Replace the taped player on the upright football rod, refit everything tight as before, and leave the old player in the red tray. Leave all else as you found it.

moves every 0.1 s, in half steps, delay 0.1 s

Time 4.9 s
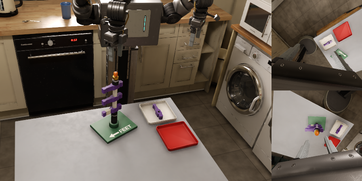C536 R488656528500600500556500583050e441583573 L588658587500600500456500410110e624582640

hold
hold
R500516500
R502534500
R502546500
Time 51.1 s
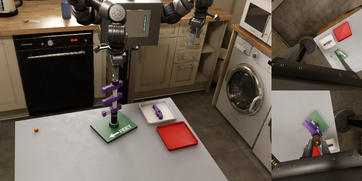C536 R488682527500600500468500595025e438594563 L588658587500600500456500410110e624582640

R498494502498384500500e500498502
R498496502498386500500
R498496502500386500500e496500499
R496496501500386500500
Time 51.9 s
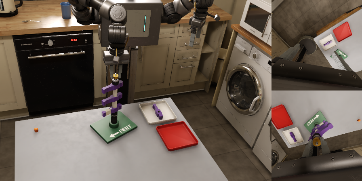C536 R489682527500600500407500464025e438593563 L588658587500600500456500410110e624582640

R496496501500424500500e496500501
R496496501500456500500
R494496501500482500500
hold
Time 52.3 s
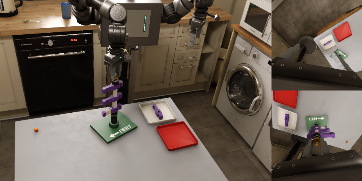C536 R489682527500600500439500421025e438594563 L588658587500600500456500410110e624582640

hold
R494496501500502500513
hold
hold
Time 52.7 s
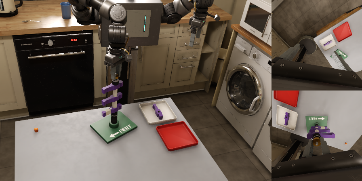C536 R489682527500600500440500420025e438594563 L588658587500600500456500410110e624582640

hold
R502500502500504500500
R502502500500516500500
R502504500500534500500
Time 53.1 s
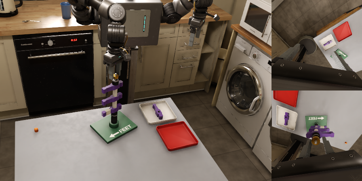C536 R488681527500600500439500421038e438593563 L587658587500600500456500410110e624582640

R500502500500566500500
R498500500500594500500
R498500500500608500500
R500500500500612500500e492516488
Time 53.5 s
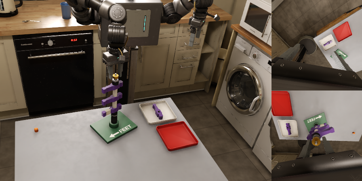C536 R488681527500600500412500453038e437596561 L587658587500600500456500410110e624582640

R500500500500612500500
R500500500500612500500e497508495
R500500502500614500500e498504500
R500500502500612500500e500502500
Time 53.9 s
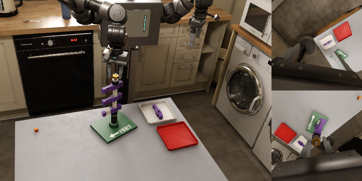C536 R488681527500600500404500529038e435599559 L587658587500600500456500410110e624582640

R500500502500614500500e502498500
R500500500500612500500
R500500500500612500500e502498500
R500500500500612500500e500500500
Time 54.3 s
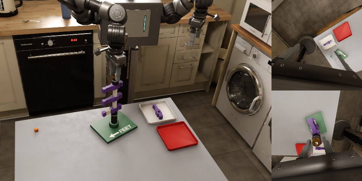C536 R488681527500600500454500589038e435599559 L587658587500600500456500410110e624582640

R500498500500612500500e503492505
R500500502500608500500
R500500500500594500500e498506498
R500500500500574498500e498502500
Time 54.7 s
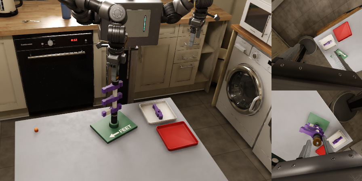C536 R488681527500600500529500596038e436599559 L587658587500600500456500410110e624582640

R500500500500544498500
hold
hold
R500498500500500500462
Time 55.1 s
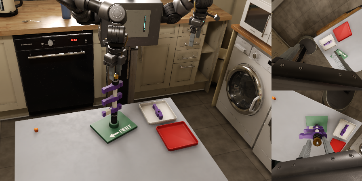C536 R488682527500600500561500579038e435600559 L587658587500600500456500410110e624582640

hold
hold
R498500498
hold
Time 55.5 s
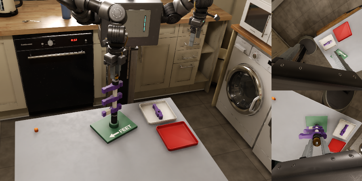C536 R488681528501600500561500579025e435600559 L587658587500600500456500410110e624582640

hold
R498498498500484502500
R498496498500464500500
R498494498500432500500e506482511
R498494498500408500500
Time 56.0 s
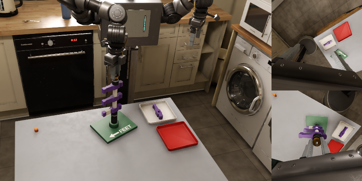C536 R488681527501600500551499586025e435599559 L587658587500600500456500410110e624582640

R500494500498394500500
R500494500498388500500e511476516
R500494500500388500500
R500494502498388500500e504488509
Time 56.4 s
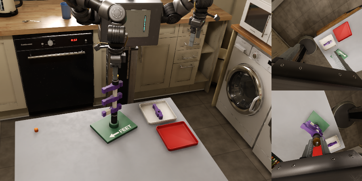C536 R488681527500600500485500599025e437595562 L587658587500600500456500410110e624582640

R500496502498390500500
R500496502500390500500e499496504
R499496504500388500500
R497496504500390500500e496500499
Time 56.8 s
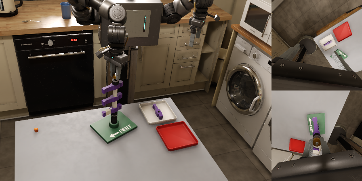C536 R488681527500600500419500559025e438594563 L587658587500600500456500410110e624582640

R497496504500390500500
R497496504500390500500e494502499
R497496504500390500500
R495496503500390500500e494502499
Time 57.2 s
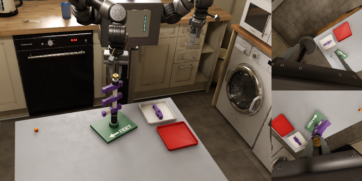C536 R489681527500600500401500486025e438593563 L588658587500600500456500410110e624582640

R495496505500388500500
R493496503500390500500e492502499
R493496503500390500500
R493496503500390500500e496498501
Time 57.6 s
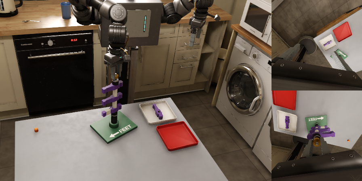C536 R489681527500600500439500420025e438593563 L588658587500600500456500410110e624582640

R493496503500392500500e494500501
R492496500500392500500
R492496500500390500500e496500501
R492496500500390500500e496500499
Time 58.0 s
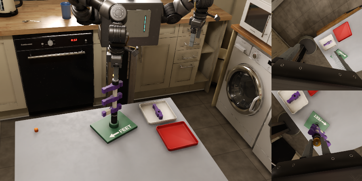C536 R489681527500600500512500401025e438593564 L588658587500600500456500410110e624582640

R492496499500390500500e496502497
R492498499500392500500e502496502
R494500499500406502500
R494500499500428502500
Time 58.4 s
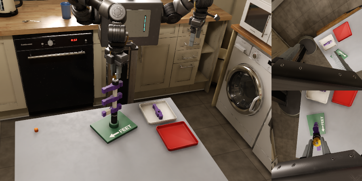C536 R489681527501600500578499437025e438593564 L588658587500600500456500410110e624582640

R494502499500458502500
hold
hold
R494500497500502500500
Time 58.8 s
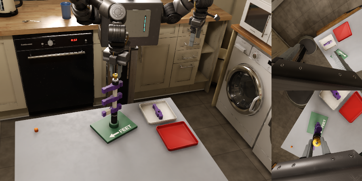C536 R489681528500600500595500468025e439592565 L588658587500600500456500410110e624582640

hold
R494492497
R494478497
R496464497
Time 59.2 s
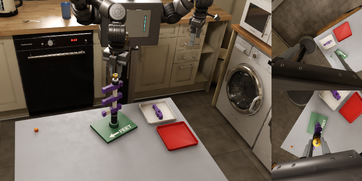C536 R489680528500600501595500468025e439591565 L588658587500600500456500410110e624582640

R496458497
R489458496498504500500
R477460492498510500500
R458484486500516500500
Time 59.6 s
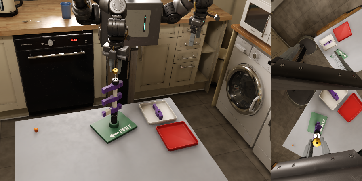C536 R488673527500600500594500467025e439588568 L587658587500600500456500410110e624582640

R435522476500526500500
R420554471502532500500
R414566468502532500500
R414566468500532500500e435552469
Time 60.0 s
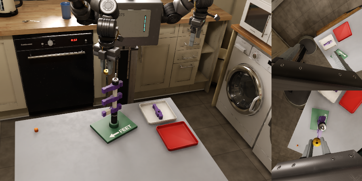C536 R476675523501600500588500452025e430590567 L588658588500600500456500410110e624582640

R416566468498532500500e434556471
R418564470500534502500e436562474
R418566470500534502500e439564476
R418570470500532500500
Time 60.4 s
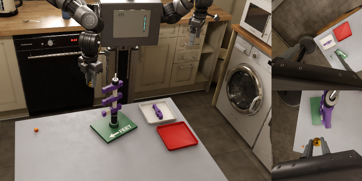C536 R459689516500600500574500433025e417601561 L587658587500600500456500410110e624582640

R420572471500532500500
R422572471500532500500e452566487
R424574473498534500500e454568487
R426578474498534500500e461562491
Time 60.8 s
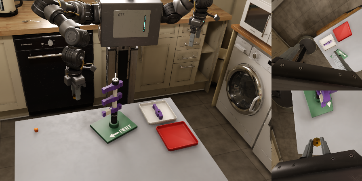C536 R443704510501600501557500418025e407614557 L587658587500600500456500410110e624582640

R428578474500532502500e469560492
R429578475500532500500e471570491
R429580475500532500500e473572493
R429582475500534500500
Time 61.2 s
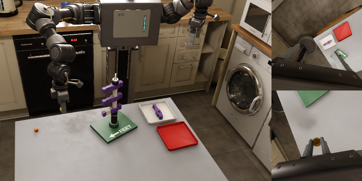C536 R428720505500600501536500407025e400627555 L587658587500600500456500410110e624582640

R431580475498532502500
R431580475498532502500
R432580473498532500500
R435580476500530500500
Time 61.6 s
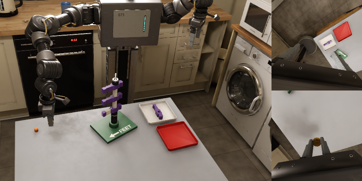C536 R413737500500600500514500401025e397641554 L587658587500600500456500410110e624582640

R443578479500526500500
R460574484500520500500
R483564491
R496552497
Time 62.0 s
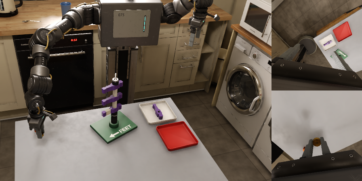C536 R402753495501600501495501400025e401655551 L587658587500600500456500410110e624582640

R500534500498500502500
R500520500
hold
hold
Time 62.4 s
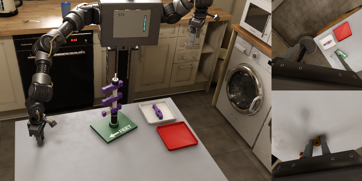C536 R401761495500600500493500400025e404661551 L587658587500600500456500410110e624582640

hold
R500504500500500498525
hold
hold
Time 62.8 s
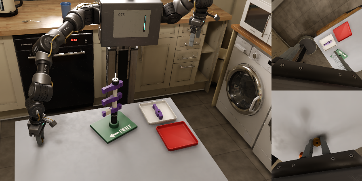C536 R401761495500600500493500400027e404661551 L587658587500600500456500410110e624582640

hold
hold
hold
hold
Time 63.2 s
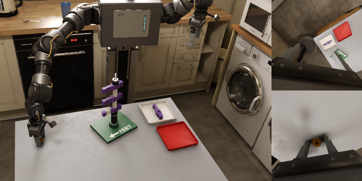C536 R401761495501600500493500400050e403662551 L587658587500600500456500410110e624582640

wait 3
R502500500
hold
R502500500
hold
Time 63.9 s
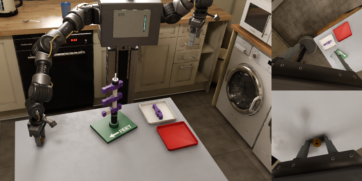C536 R401761495501600500493500400050e404662551 L587658587500600500456500410110e624582640

hold
R500476500
R502452500
R511428504500496500500
R526420511500494500500
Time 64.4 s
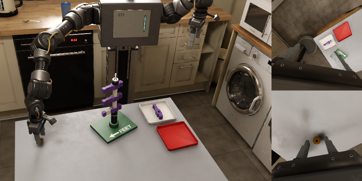C536 R402755495501600500494500400050e402658551 L587658587500600500456500410110e624582640

R547418519500490500500
R564424526502486502500
R576426529502482502500
R578428529502482500500
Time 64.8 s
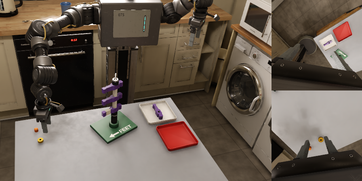C536 R412739499500600500502500400050e397645553 L587658587500600500456500410110e624582640

R578428529500482498500
R580426529500484498500
R578428529502484500500
R578428529502482500500
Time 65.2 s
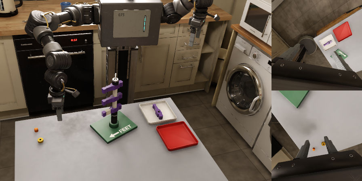C536 R428724505501600500514499401050e398634555 L587658587500600500456500410110e624582640

R578428529502482500500
R578426529500482500500
R576428529500484500500e538444503
R576428529500484500500e548432507
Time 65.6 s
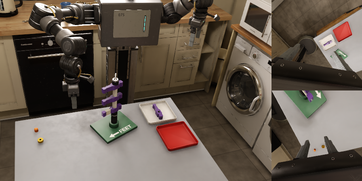C536 R444709511500600500526500404050e403625554 L587658587500600500456500410110e624582640

R578428531502482500500e551434508
R580426531502482500500e551444508
R578428529500482500500e555442512
R576428529500482500500e557436519
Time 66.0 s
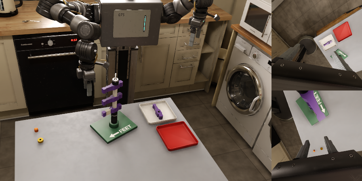C536 R459695517500600500538500407050e413612556 L587658587500600500456500410110e624582640

R576428529500482498500e559440519
R576428529502484498500
R578428529500484500500e565448524
R576432529500484500500e569444531
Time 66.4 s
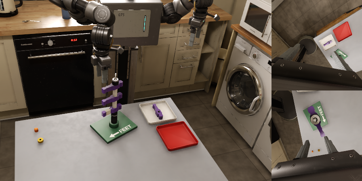C536 R475680522500600500549500413050e425600560 L587658587500600500456500410110e624582640

R569452525500484500500
R555476521500488500500
R532500512500492500500
R511514504
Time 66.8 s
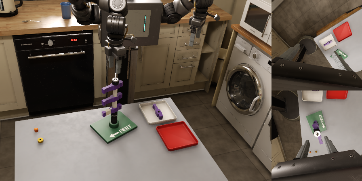C536 R488671527500600500557500418050e437592565 L588658588500600500456500410110e624582640

R500514500
hold
R500500500
hold
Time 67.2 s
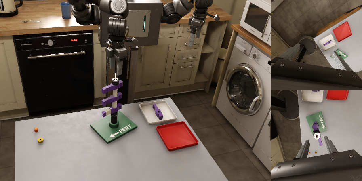C536 R488673527500600500558500418050e437593564 L587658587500600500456500410110e624582640

hold
R500518500
R498534500
R498546502
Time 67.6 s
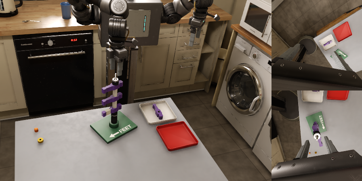C536 R489676528500600500558500418050e437593563 L587658587500600500456500410110e624582640

R498546500
R500536500
R500524500
hold
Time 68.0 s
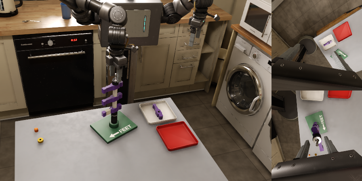C536 R488684527500600500558500418050e436598560 L587658587500600500456500410110e624582640

R500504502
hold
R500500500502500500460
R500500500502500500460
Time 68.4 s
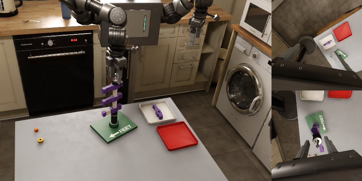C536 R488685528500600500558500418050e436599559 L587658587500600500456500410110e624582640

R500500500500500500460
R500500500500500500468
hold
hold
hold
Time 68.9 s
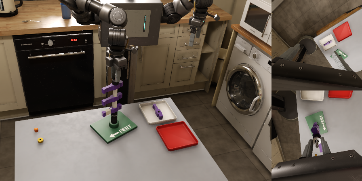C536 R488685527500600501558501418026e437599559 L587658587500600500456500410110e624582640

hold
R498484500
R498466500
R500444502
R498434502
R476442498500506500500
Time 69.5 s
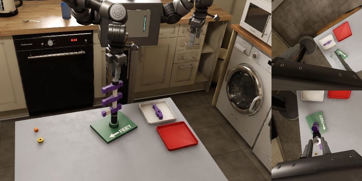C536 R488679527500600501558501418026e437596562 L587658587500600500456500410110e624582640

R450460493500514500500
R423498488500522500500
R409536485500526500500
R405562484500528500500
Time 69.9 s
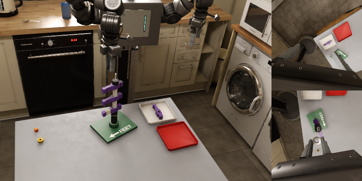C536 R480671526500600500551500414026e430592565 L588658588500600500456500410110e624582640

R411572485500528500500e427538488
R421576487500528500500
R425580488500530500500
R429582489500530500500
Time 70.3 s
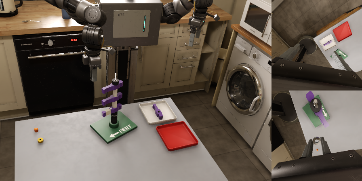C536 R461685523500600500532500405026e415600562 L587658587500600500456500410110e624582640

R427586488500528500500
R429586489500528500500
R429588489500528500500
R429588489500528502500e449574492
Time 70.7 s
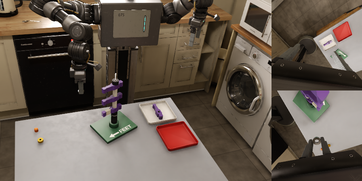C536 R447702521500600501513501401026e403612560 L587658587500600500456500410110e624582640

R431586489500528502500
R431586489500528500500e453574499
R429586489500528500500e455574504
R428586491498528500500
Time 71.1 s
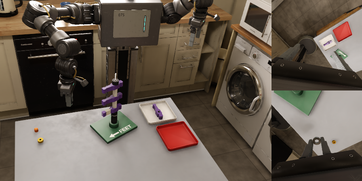C536 R433720518500600501492501400026e394626558 L587658587500600500456500410110e624582640

R428586491498528500500
R431588489500528500500e472568507
R433586489500528502500e474568507
R439584491500524502500e483562505
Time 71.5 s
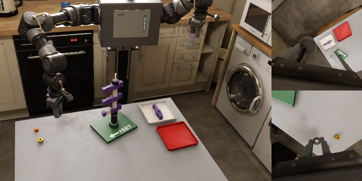C536 R418738516501600501473501404026e386640560 L587658587500600500456500410110e624582640

R449580490498520500500e491548502
R471572494498512500500
R488560498
R500544500500502500500
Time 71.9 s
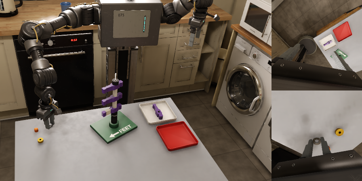C536 R408755514500600501459501409026e385651560 L587658587500600500456500410110e624582640

R500528500
R500514500
hold
hold
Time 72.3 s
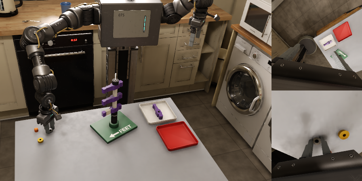C536 R407761514500600501458501409027e386656559 L587658587500600500456500410110e624582640

hold
R500502502500500500523
hold
hold
hold
